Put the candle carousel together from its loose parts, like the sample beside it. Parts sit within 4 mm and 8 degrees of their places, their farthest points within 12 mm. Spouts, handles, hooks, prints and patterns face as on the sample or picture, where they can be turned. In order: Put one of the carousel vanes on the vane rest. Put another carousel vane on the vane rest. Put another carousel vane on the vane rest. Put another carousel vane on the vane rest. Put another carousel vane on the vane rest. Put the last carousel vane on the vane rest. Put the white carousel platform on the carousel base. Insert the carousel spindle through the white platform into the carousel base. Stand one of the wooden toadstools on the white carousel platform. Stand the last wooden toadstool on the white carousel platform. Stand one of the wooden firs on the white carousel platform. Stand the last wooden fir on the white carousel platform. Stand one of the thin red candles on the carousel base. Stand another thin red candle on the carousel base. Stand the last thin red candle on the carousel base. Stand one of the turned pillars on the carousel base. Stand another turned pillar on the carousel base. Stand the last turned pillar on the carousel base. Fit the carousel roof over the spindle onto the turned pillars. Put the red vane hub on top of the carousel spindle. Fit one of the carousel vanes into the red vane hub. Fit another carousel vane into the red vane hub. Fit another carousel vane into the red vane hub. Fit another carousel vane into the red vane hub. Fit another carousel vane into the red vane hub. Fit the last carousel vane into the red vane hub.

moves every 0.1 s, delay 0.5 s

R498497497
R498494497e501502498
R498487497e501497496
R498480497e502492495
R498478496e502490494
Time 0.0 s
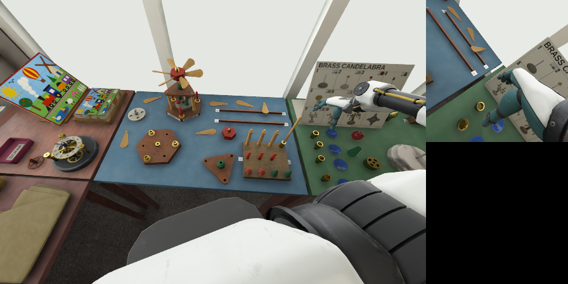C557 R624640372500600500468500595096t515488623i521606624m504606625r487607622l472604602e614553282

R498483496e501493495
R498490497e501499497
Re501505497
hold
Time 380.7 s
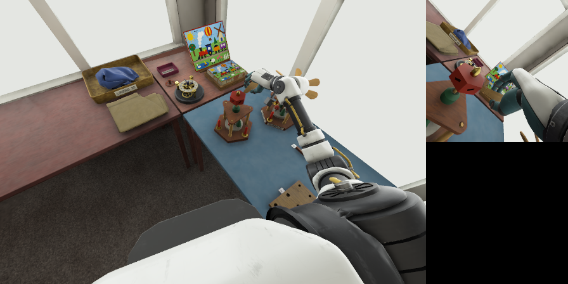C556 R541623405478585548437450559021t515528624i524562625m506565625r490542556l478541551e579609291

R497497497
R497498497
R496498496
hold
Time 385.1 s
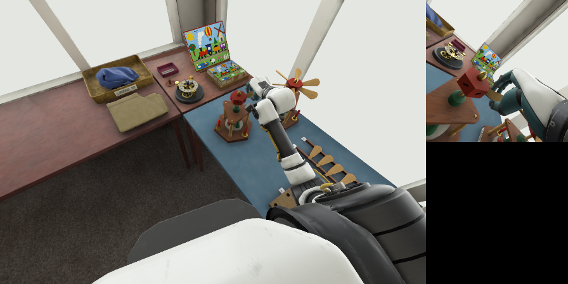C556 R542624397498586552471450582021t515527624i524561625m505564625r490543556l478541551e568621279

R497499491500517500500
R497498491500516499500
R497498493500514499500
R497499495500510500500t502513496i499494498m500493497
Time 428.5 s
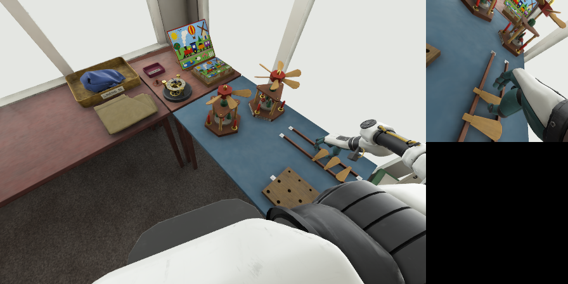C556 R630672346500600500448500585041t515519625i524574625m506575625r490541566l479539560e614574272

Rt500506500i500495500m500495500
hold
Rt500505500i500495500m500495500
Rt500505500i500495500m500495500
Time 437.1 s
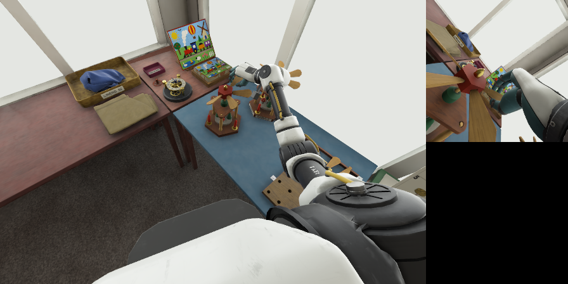C556 R525623416474583549428449547018t515530624i524563625m506565625r490543555l478542551e561608304

R497499496
hold
hold
hold
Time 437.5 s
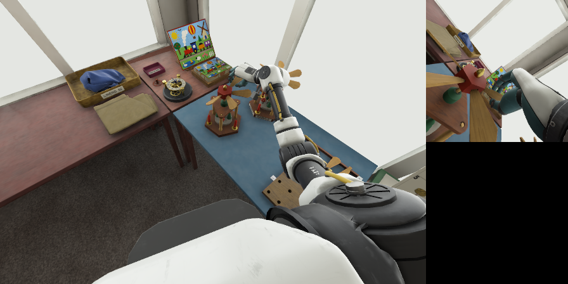C556 R525623415474583549428449547019t515530624i524562625m506565625r490543555l478542551e561608304

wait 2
R497498495
R495499493
R494499492
R494499493
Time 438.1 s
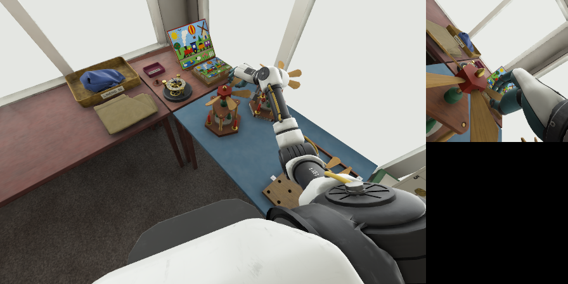C556 R524623415474583549428449547018t515530624i524562625m506565625r490543555l478542551e561609303

hold
hold
hold
R499498498
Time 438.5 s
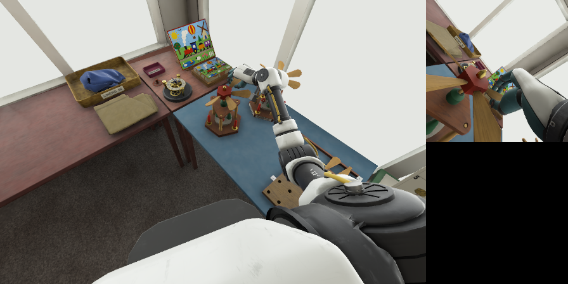C556 R523623413474583550428449547018t515530624i524562625m506565625r490543555l478542551e561610302

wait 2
R503499503497500501500
R507501507494502502500
R507501504495507502500
R505500497498512501500
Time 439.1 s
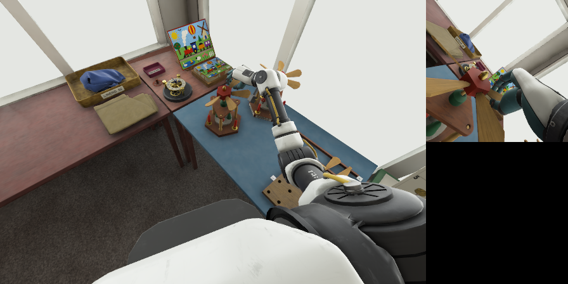C556 R522623412474583549428449547018t515530624i524562625m506565625r490543555l478542551e560611301

R503498491500516500500
R503498490500517499500
R502498490501517499500
R502498491501518500500
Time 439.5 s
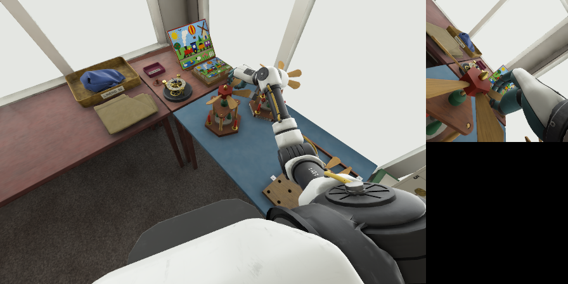C556 R524624414474585545431450553019t515530624i524562625m506565625r490543555l478542551e560609303

R501499491500518500500
R501499491500518500500
R500499490500518499500
R499498490500518499500
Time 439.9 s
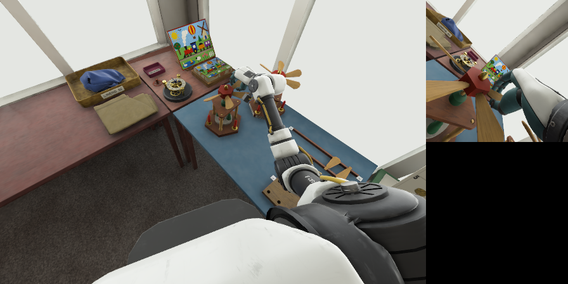C556 R526624412484585549443451566019t515530624i524562625m506565625r490543555l478542551e558615297

R499498490500518499500
R499498491500518499500
R498499491501518500500
R498499491501518500500
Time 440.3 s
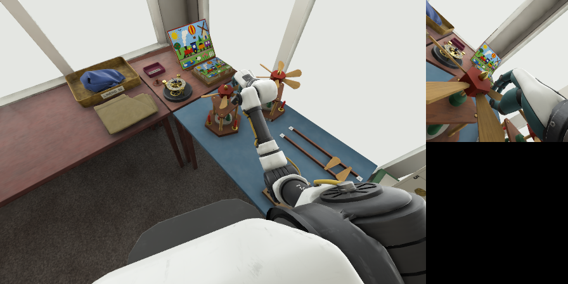C556 R528624408497585552463450579019t515530624i524562625m506565625r490543555l478542551e551621291

R498499491500517499500
R497498492500516499500
R497498493500514499500
R497498494500510499500t502512497i499495499m500494498
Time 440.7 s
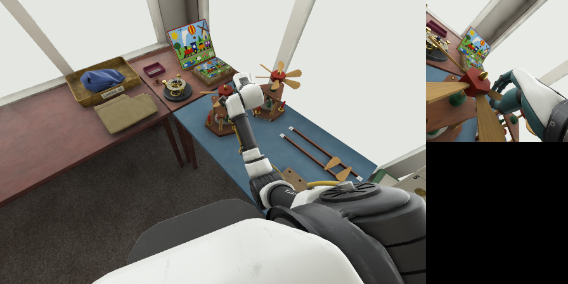C556 R528624404512585551488450586019t515530624i524562625m506565625r490543555l478542551e537624286

R499498496500505500500t501504499i500498499m500498499
R499498498500502500500t500499500i500501500m500501500
Rt500497500i500503500m500503500
Rt500495500i500505500m500505500
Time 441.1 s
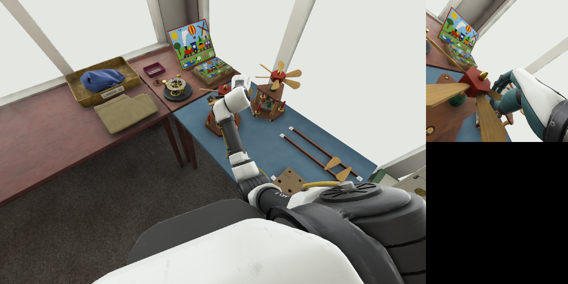C556 R528624401524585547508450586019t515530624i524562625m506565625r490543555l478542551e528624284

Rt500490500i500510500m500509500r500499504l501499503
Rt500492500m500506500l500499503
Rr500498507l501498506
Rt500499500r500499503l500499503
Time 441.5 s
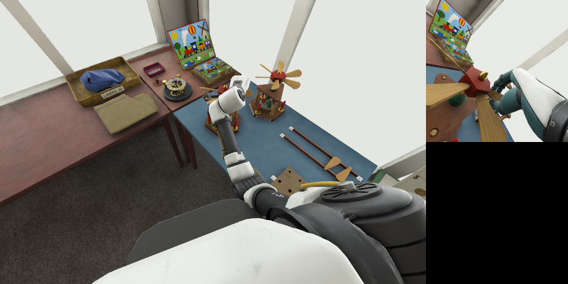C556 R528624400527585546512450586022t515528624i524564625m506566625r490543555l478542551e526624284

Rr500500502
R500497498r500500502l500500502
R498491495r500500503
R495485492
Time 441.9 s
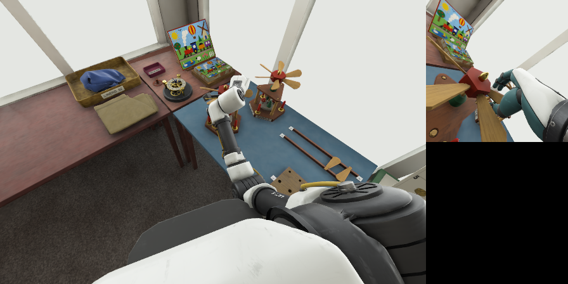C556 R528624400527585545512450586039t515520624i524573625m507574625r490542559l478540553e526624284

R494483491r500500502l501500502
R495486491
R497491495
hold
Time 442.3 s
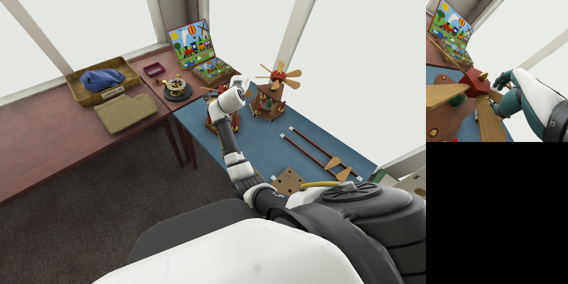C556 R528624400527585545512450586040t515519624i524574625m507574625r490541563l478539557e526624284

R499498499
hold
hold
hold
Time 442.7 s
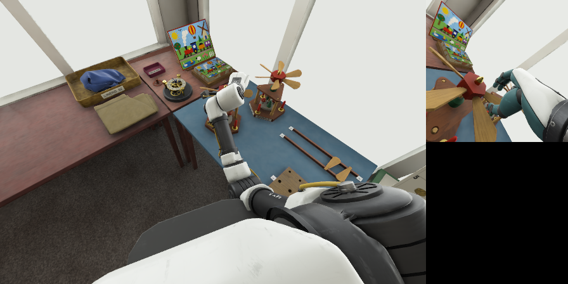C556 R526618397527585546512450586040t515519624i524574625m507574625r490541565l479539559e523624283

R504497498501499503500
R508496497502497506500
R509496497502497506500
R506497497501498504500
R502497498501499502500
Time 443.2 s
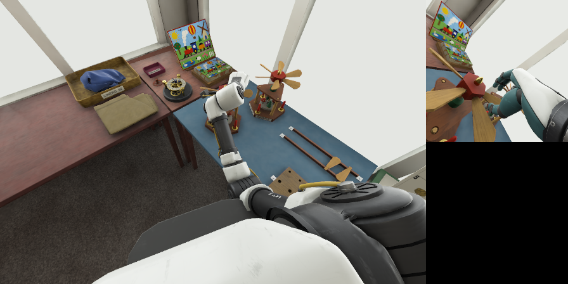C556 R526618397527585545512450586040t515519624i524574625m507574625r490541565l479539559e523624283

hold
hold
hold
hold
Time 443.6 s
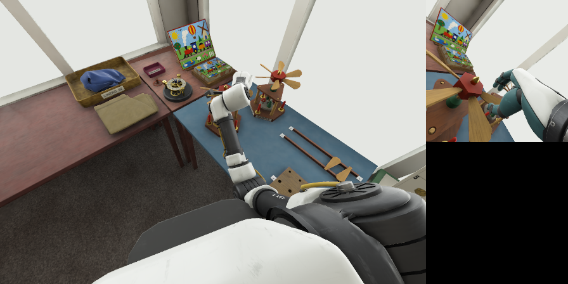C556 R528617396520585548513449585040t515519624i524574625m507574625r490541566l479539559e528625283

R501508504
R503516508500501500500
R503517509
R502511506
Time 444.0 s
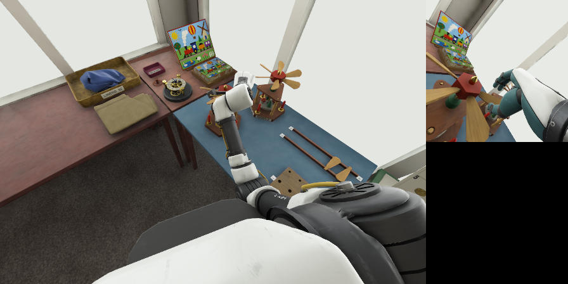C556 R529617396518585549513449585040t515519624i524574625m507574625r490541566l479539559e529625282

R500505503
hold
hold
Rt500505500i500496500m500496500
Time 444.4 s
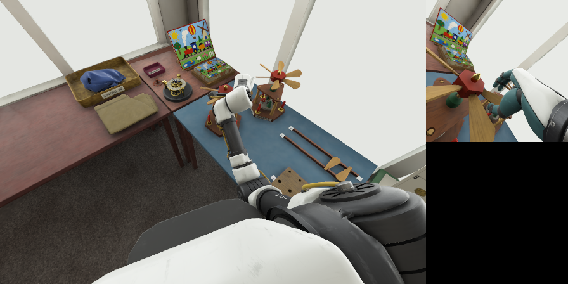C556 R530622399518586548514449585040t515519624i524574625m507574625r490541566l479539559e530625283

hold
Rt500505500i500496500m500496500
Rt500504500i500496500m500496500
Rt500504500m500496500
Rt500504500i500496500m500496500
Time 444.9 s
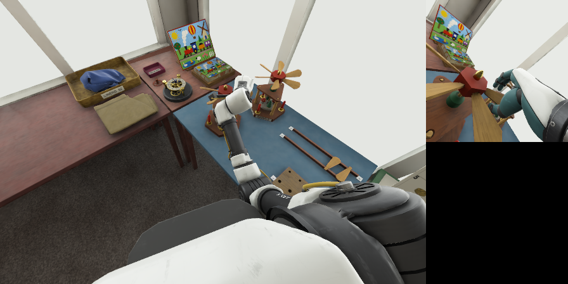C556 R530624400518586548514449585040t515519624i524574625m507574625r490541566l479539559e531625283

Rt499504500i500496500m500496500
Rt499499500m500501500
Ri500496501m500501500
hold
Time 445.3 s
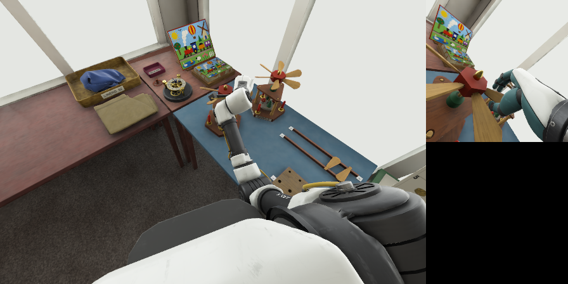C556 R530624400518586548514449585028t515525624i524568625m506568625r490541566l479539559e531625283

Ri500495500
Rt501506499i499498499m500498499
Rt501511498i499496498m500495499r500500498l500500498
Rt501512497r500500497
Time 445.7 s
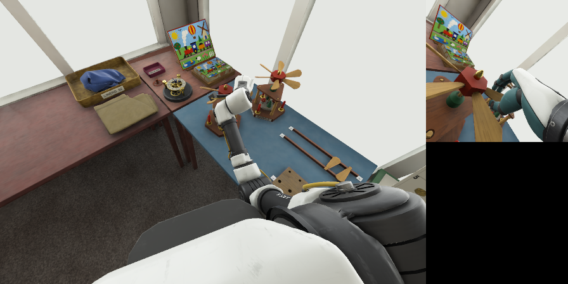C556 R530624400518586549514449585024t515527625i524564625m507567625r490541566l479539559e531625283

Ri499494498m499496499l501500497
Rt501512497i499493498m499495498r500500497
Rr500500497l501501498
Rt501512497l500500498
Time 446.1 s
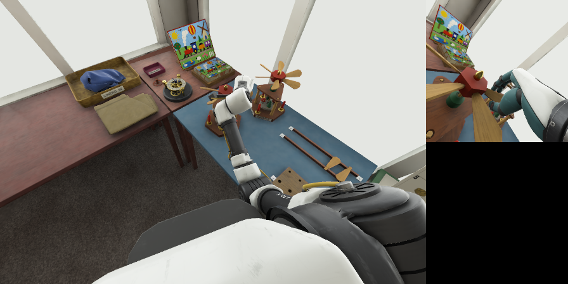C556 R530624400518585549514449585024t515525625i524562626m507567625r490541566l479539559e531625283

Rt501513497i499493498m500495498r500500497l500500498
Rl500500498
R496497499500500497500t501514497i499492498m500494498r499501497l500501498
R491496500500500494500t501514496l500501498
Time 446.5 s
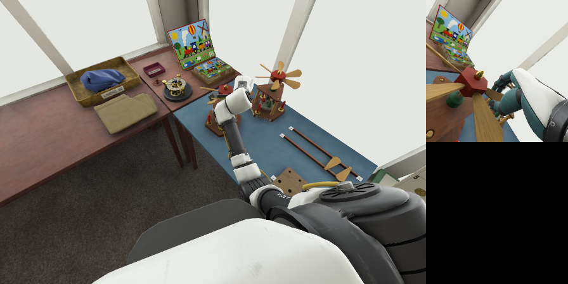C556 R530624400518586548514449585021t515528624i524562625m506565625r490541562l479539556e531625283

R489495501500500493500
R489496500500500494500t501515496r500501498l500501499
R493497499
Rr500501499l500501499
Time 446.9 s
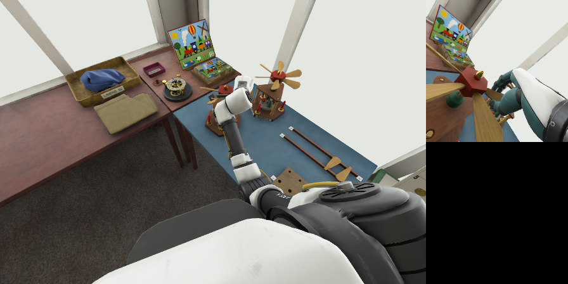C556 R530624400519585548514449585021t515528624i524562625m506565625r491541559l479540553e531625283

Rm500493497r500501499
Rt503516495i498492497
hold
Rt503517495
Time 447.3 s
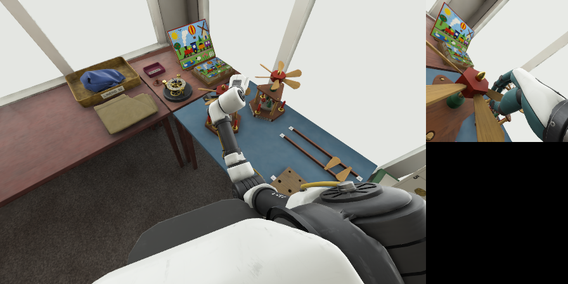C556 R526623401526584548509448585021t514528624i524562626m506566625r490542556l478541551e526624284

R499498499m499493497
hold
R500498499
R504500500499499503500
R508501499499498505500
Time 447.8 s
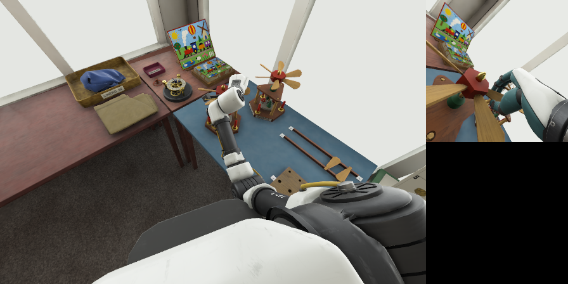C556 R526623401526584548509448585020t514528624i523561625m507565625r490543555l478542551e526624284

R508500498500500505500
R504500496500503504500
R500499496500506502500
R498498496500506500500t501513497i499494498m500495498
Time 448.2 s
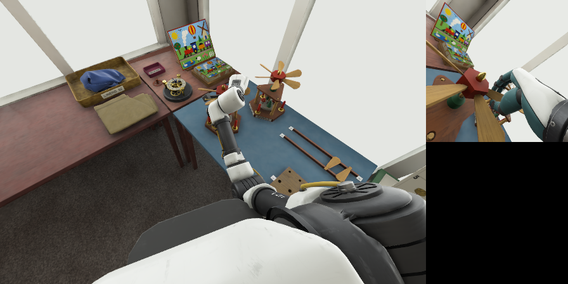C556 R526623401526584548509448585020t514528624i523562625m506565624r490543555l478542551e526624284

R498498497t500504499i500498499m500498499
Rt500499500i500501500m500501500
Rt500497500i500503500m500503500
Rt500495500i500505500m500505500
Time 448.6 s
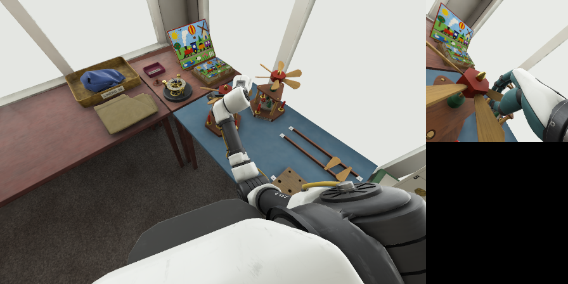C556 R529624400521586547514450585021t515528624i523562625m506565624r490543555l478542551e529625284

R499498499t501492500i500512500m500509500r500499504l500498504
Rt501494500i500509500m500506501l500499503
Rr500498507l501498506
R499497498r500499503l500500503
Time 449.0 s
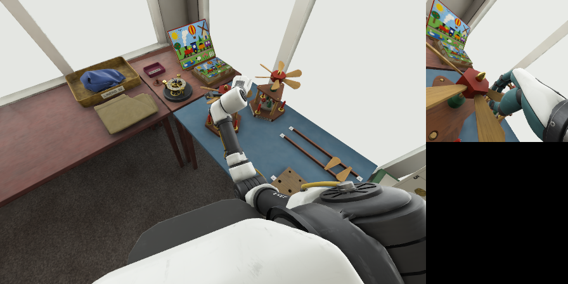C556 R529624400523586546517450585024t514526624i523564625m506567624r490543555l478542551e528624284

R498491495r500500502l500500503
R496485491r500500502l500500502
R495483490t500501500
R496486492r500500502
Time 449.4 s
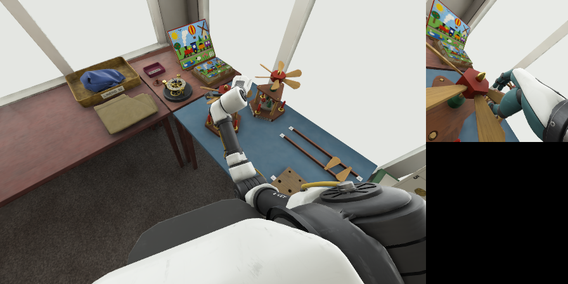C556 R529624400523586546517450585040t515519624i523574625m506574625r490542559l478541554e527624284

R497491495r500500502l501500501
hold
hold
Rr500500501l500499501
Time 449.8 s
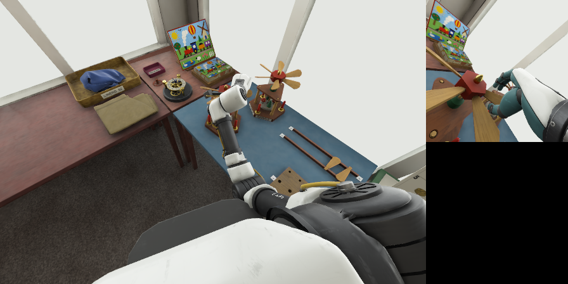C556 R528620397523586546517450585041t515519624i523574625m506574625r490541564l478540558e525624283

hold
hold
R516493493498496501500
R532490487496491502500
R542494483494488502500
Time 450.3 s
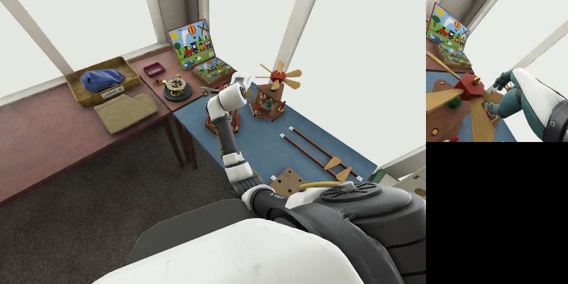C556 R527618396523586546517450585040t515519624i523574625m506574625r490541566l479539560e524624283

R544501483492486502500
R543506485491486501500
R539510487489487500500
R538513488488487500500
R538515489487487500500
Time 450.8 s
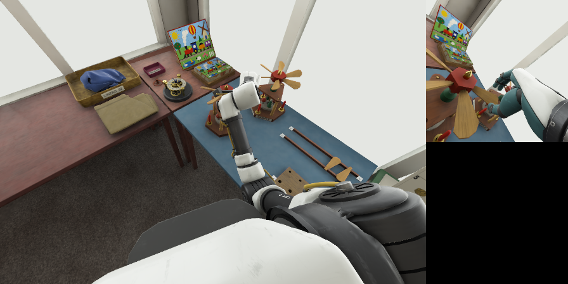C556 R536616393517588545511453588040t515520624i523574625m506574625r490541566l479539560e534626283

R540517489486488499500
R543520488485488499500
R544522487485489500500
R544522486486490501500
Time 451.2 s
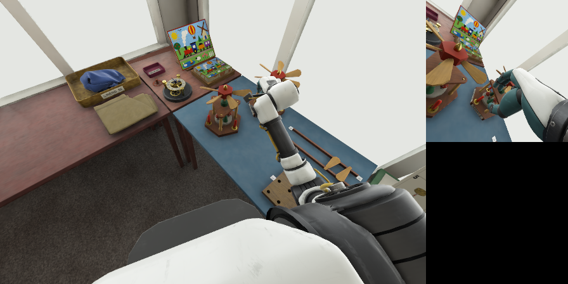C556 R553620387509594534493467594040t515520624i523574625m506574625r490541566l479539560e569620280

R544523486487491501500
R543524485489492501500
R543525484491492502500
R543525481493493502500
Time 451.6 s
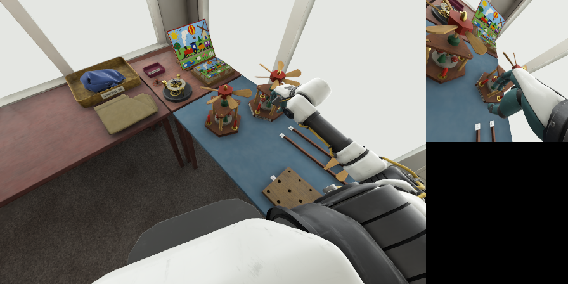C556 R573631380505599512473490596040t515520624i523574625m506574625r490541566l479539560e606588276

R542524477494494502500
R541522474496494502500
R540520472497494502500
R540518470499495502500
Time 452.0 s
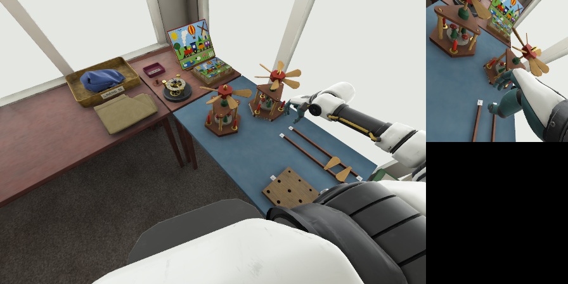C556 R592642373502600496461505592040t515520624i523574625m506574625r490541566l479539560e614569277

R538518468500496502500
R538516465502496501500
R536516463503496500500
R534515464504497499500
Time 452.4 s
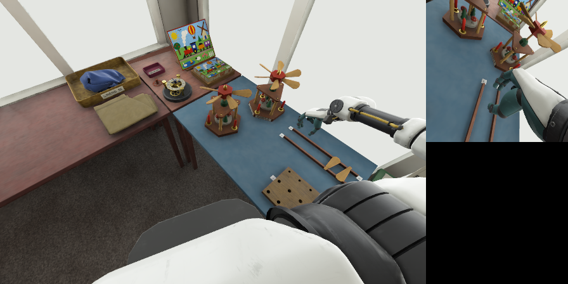C556 R609652364500600490454509588040t515520624i523574625m506574625r490541566l479539560e614564278

R528515465504498500500
R521513471504499499500
R514510479504499499500
R507506485
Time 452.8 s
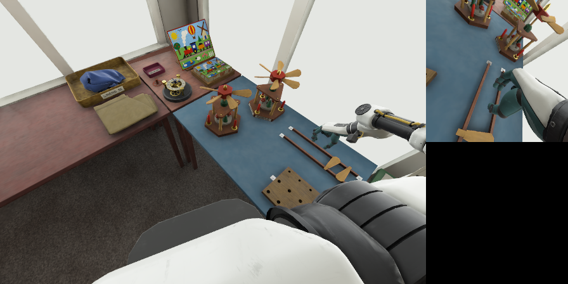C556 R626661351498600492448506585040t515520624i523574625m506574625r490541566l479539560e615563277

R503503491501500499500
R501501495501500499500
hold
R497497499
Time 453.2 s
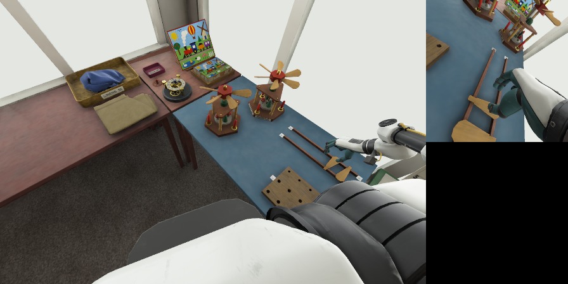C556 R638668338499600498447501585040t515520624i523574625m506574625r490541566l479539560e615567273

hold
hold
hold
hold
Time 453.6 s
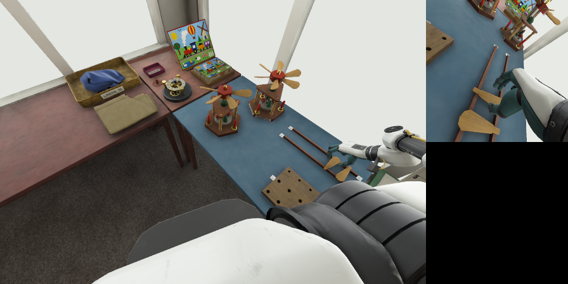C556 R640670335500600500446500584040t515520624i523574625m506574625r490541566l479539560e615569271

hold
R497496500
R496496500
hold
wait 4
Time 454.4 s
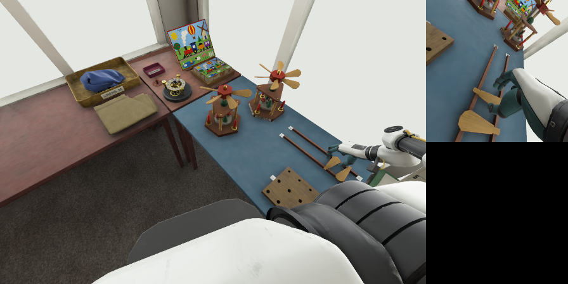C556 R640670335500600500446500584040t515520624i523574625m506574625r490541566l479539560e615569271

R498505498
R498514496
R497516497499499500500
R497512498
R497505499500500500500
R498500499
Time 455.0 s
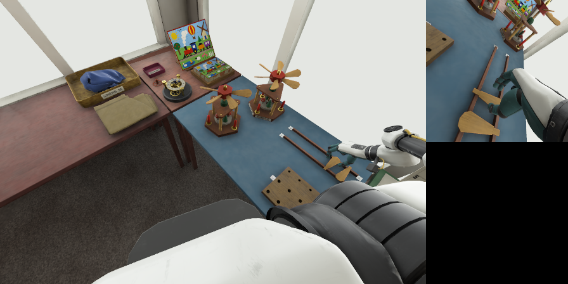C556 R640670335500600500446500584040t515520624i523574625m506574625r490541566l479539560e615569272

hold
Rt500505500i500496500m500495500
hold
Ri500496500m500495500
